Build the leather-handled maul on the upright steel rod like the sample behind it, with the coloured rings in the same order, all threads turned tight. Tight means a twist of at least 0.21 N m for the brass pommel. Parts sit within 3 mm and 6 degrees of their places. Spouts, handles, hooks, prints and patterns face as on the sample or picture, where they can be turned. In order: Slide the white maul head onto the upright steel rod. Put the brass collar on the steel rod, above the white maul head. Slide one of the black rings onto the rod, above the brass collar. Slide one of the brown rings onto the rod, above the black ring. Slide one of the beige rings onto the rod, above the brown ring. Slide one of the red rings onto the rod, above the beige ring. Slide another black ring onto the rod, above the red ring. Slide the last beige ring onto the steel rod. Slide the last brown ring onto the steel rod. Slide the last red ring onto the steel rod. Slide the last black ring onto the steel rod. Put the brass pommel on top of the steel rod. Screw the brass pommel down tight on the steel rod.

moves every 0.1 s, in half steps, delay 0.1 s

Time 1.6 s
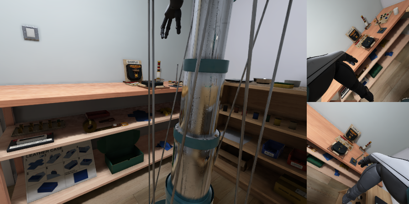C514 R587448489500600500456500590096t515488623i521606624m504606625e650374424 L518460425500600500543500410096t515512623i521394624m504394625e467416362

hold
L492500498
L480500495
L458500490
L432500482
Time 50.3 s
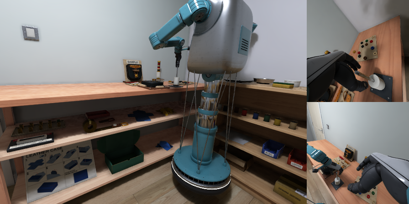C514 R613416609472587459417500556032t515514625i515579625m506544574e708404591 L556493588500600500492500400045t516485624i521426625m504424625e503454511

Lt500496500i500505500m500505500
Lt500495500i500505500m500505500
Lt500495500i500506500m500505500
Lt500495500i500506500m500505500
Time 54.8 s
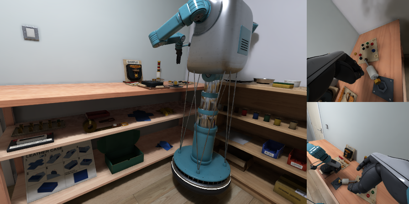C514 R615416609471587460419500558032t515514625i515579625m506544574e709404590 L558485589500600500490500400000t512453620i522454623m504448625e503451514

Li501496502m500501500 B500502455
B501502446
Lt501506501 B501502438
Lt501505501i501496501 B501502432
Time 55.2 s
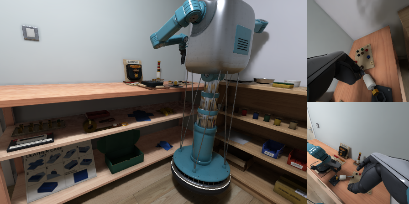C514 R629416606465587464428500570032t515514625i515579625m506544574e719404575 L570485594500600500476500403000t512454621i522453625m504448626e504451527

B500502428
B500503426
Lt500498500i500502500m500502499 B501503426
Lt502488496i499508497m500505497 B501503428
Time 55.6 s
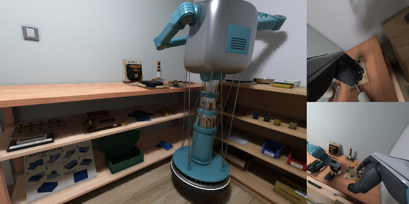C514 R651416598458587473446500584032t515514625i515579625m506544574e731404548 L591485600500600500454500411000t513459621i523450625m504448626e511450549

Lt503480491i497515493m501508496 B501503432
Lt502483492i498512494m501507496 B500502438
Lt502493497i501506497m501504498 B500502445
Lt502501500i503500500m500501499 B500502454
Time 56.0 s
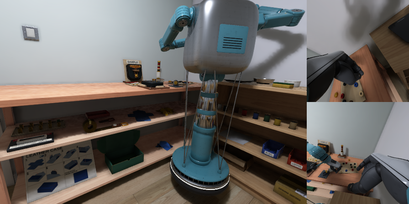C514 R668416586454587482464500593032t515514625i515579625m506544574e736404520 L610485600500600500437500422000t512454620i523455623m504449625e522450568

Lt500506502i499493503m499500500 B501501465
Lm499500500 B501500477
Lm500501500 B500500488
hold
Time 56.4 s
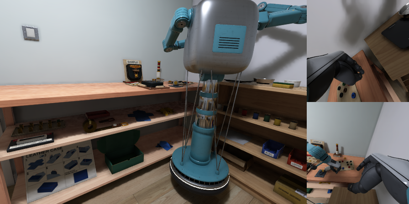C514 R676416580452587487473500596032t515514625i515579625m506544574e737404505 L619485600500600500430500429000t512458621i523450625m503448626e529450577

Lt502492497i499507497m501504498
Lt503482493i498513494m501507496
Lt504480491i497514493m501507496
Lt502490496i497505498m501504498
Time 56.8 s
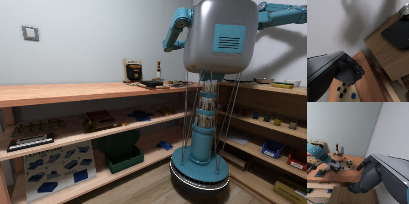C514 R676416580452587487473500596032t515514625i515579625m506544574e737404504 L619485599500600500430500429000t513453620i524456623m503450625e529451577

Lt501500500i499498501m501502499
Lt502507502i503495502m501500500
Lt501507502i502495502
hold
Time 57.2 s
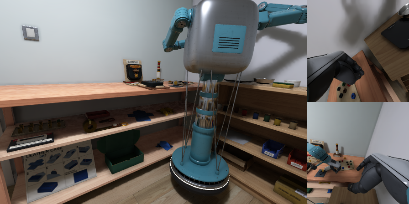C514 R676416580452587487474500596032t515514625i515579625m506544574e737404504 L619485599500600500430500429000t512454620i522453624m503448625e529451577

Lt500506501
L497500501t500505501i500498501m500499500
L487502502t499514503i501489503m499488503
L475506504498504499500t500530503i500470503m500476502
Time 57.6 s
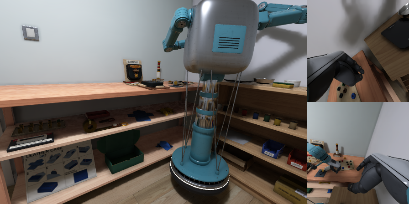C514 R676416580452587487474500596032t515514625i515579625m506544574e737404504 L618485599500600500430500429000t513460622i524448626m504447626e529451577

L454512508497512498500t501537501i502463500m500466500
L433516513492520498500t501529500i498469498m501476499
L423518514489528499500t501515499i498481497m501481498
L422518516489532496500i498489497
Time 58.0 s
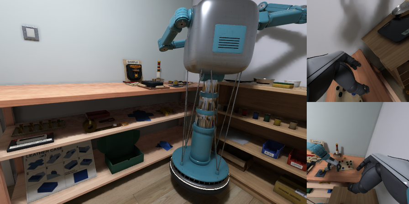C514 R676416580452587487474500596032t515514625i515579625m506544574e737404504 L607488601501600496422498437069t513498624i523414629m504414627e519450574

L424518517489532496500t501501500i499493497m500495499
L422520516489532496500
L422518516488534498500
L422518516488534498500t501500501i499499499
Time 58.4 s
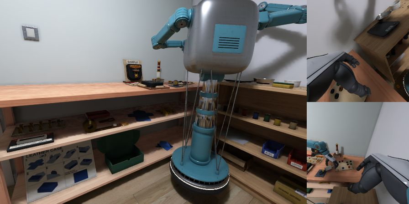C514 R676416580452587487474500596032t515514625i515579625m506544574e737404504 L590492604502599487409497458078t514500624i522407626m504407626e504447569

L424518517490534497500t501500500
L423520514490534497500
L426522513488534498500
L428526514488534498500
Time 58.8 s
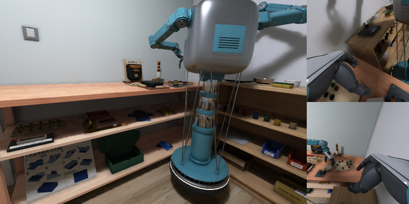C514 R676416580452587487474500596032t515514625i515579625m506544574e737404504 L574496607501598479402497482078t515500624i521406626m504407626e499446566

L435536514489534496500
L443550512490532497500
L461562508492528498500
L479564504494524499500
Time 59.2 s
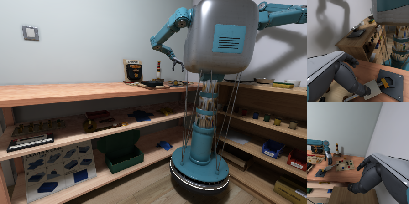C514 R676416580452587487474500596032t515514625i515579625m506544574e737404504 L560505610498596471400500506078t515500624i521406626m504407626e503448567

L492552502496514500500
L497534501
hold
L500504500
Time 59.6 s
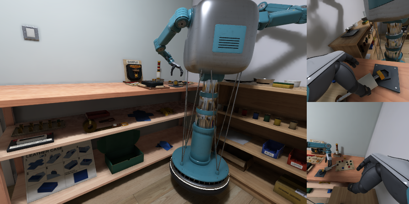C514 R676416580452587487474500596032t515514625i515579625m506544574e737404504 L558515610496595468401501515078t515500624i521406626m504407626e510452570

hold
hold
L500510500t500495501i500501500m500503500
L500522500i500503500m500505500
L500542500t500496500
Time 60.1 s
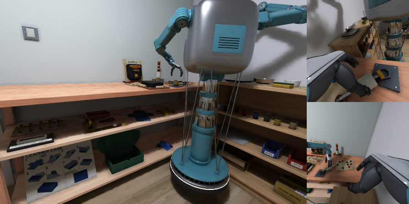C514 R676416580452587487474500596032t515514625i515579625m506544574e737404504 L558515610496595468401500515077t515499624i521406626m504407626e511452570

L499558502i500503500e532516509
L499562502t500502500i500499500e536514509
L498554503t500495500i500503500m500503499
L499540502t500499500i501500500m500500499
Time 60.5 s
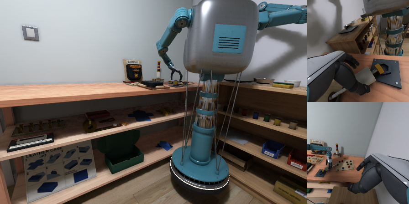C514 R676416580452587487474500596032t515514625i515579625m506544574e737404504 L558527610496595468401501515070t515496625i521409626m504411626e517455571

L500526500t500497500i500501500m500501500
L500512500t500502500i500501500m500499501
hold
Lm500499500
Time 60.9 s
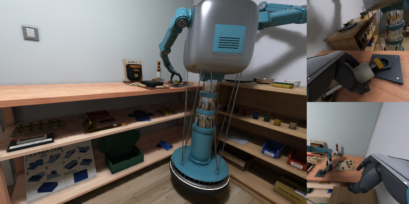C514 R676416580452587487474500596032t515514625i515579625m506544574e737404504 L558533610496595468401501515067t515493625i521410626m504412625e522457571

hold
L500500500t500498500i500501500m500503500
Lt500496500i500503500m500505500
Lm500505500
Lt500496500i500503500m500505500
Lt500497500i500504500m500505500
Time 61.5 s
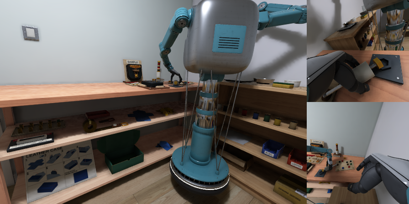C514 R676416580452587487474500596032t515514625i515579625m506544574e737404504 L558533610496595468401500515062t515492625i521414626m504416626e522457571

Lt500496500m500505500
Li500504500m500505500
Lt500496500i500504500m500501500
Lt500496500i500504500
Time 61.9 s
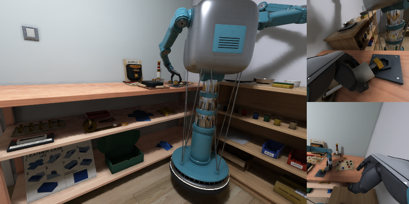C514 R676416580452587487474500596032t515514625i515579625m506544574e737404504 L558533610496595468401500515053t515488625i521418626m504421626e522457571

Lt500496500i500505500
Lt500501500i500505500
Li500502500
Lt501488498i500507499m500505499
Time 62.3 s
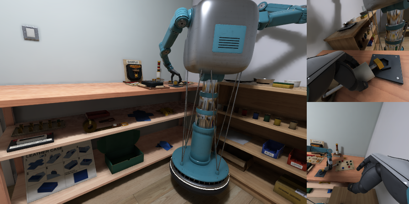C514 R676416580452587487474500596032t515514625i515579625m506544574e737404504 L558533610496595468401500515048t515486625i521423626m504421626e522457571

Lt502476495i500514497m500509498
Lt502467492i500521495m500511497
Lt502469492
Lt502468492i499522495m500512497
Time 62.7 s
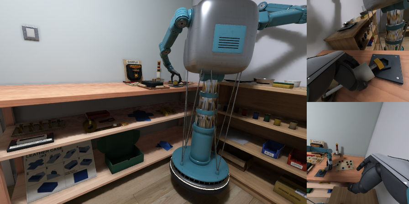C514 R676416580452587487474500596032t515514625i515579625m506544574e737404504 L558533610496595468401500515044t515483624i521424626m504423625e522457571

Li499522494
Lt503468491
L500498500
L500492500
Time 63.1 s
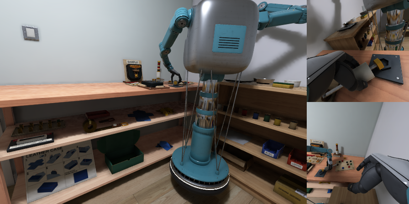C514 R676416580452587487474500596032t515514625i515579625m506544574e737404504 L558533610496595468401500515044t515484624i521425625m504424625e522457571

L500484500
L500474500
L499464502
L500454504500492500500
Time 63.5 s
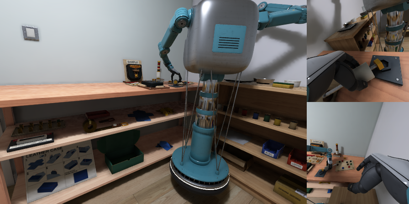C514 R676416580452587487474500596032t515514625i515579625m506544574e737404504 L558530610496595468401500515044t515483624i521425625m504424625e519457571

L496450507500482500500
L493458508500472500500
L492468509502464501500
L493472512502462501500
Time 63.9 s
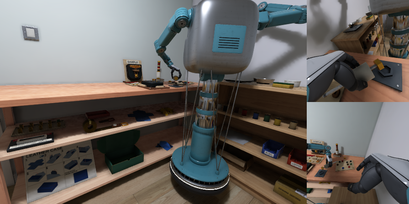C514 R676416580452587487473500596032t515514625i515579625m506544574e737404504 L557521611499595469400500502044t515483624i521425625m504424625e510454568

L492474514502462501500
L490476517503462499500
L487478518501462498500e463486479
L486480520500462500500
